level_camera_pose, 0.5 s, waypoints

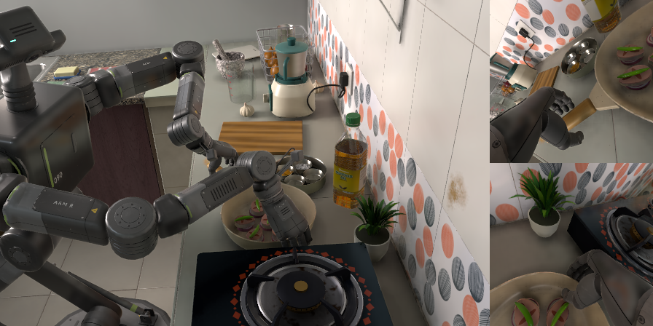R 72 787 871, 9 95 30, 55 21 -81, 26, tips 15 26 124, 21 68 125, 4 67 125, -12 68 122, -28 70 109. L -111 781 1144, -6 99 9, -83 0 -56, 49, tips 15 -15 124, 21 -79 125, 4 -79 125, -12 -80 122, -28 -81 109. Base. Camera 1631, -4 54 84, 100 7 0
R518697468509595530555521419026t500500500i500500500m500500500r500500500l500500500 L472695536494599509417500444049t500500500i500500500m500500500r500500500l500500500 B500500500

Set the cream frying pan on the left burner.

R518697468509595530555521419012t500506501i500491500m500491500r500491500l500490500 L472695536494599509417500444034t500493500i500509500m500509500r500509500l500507500
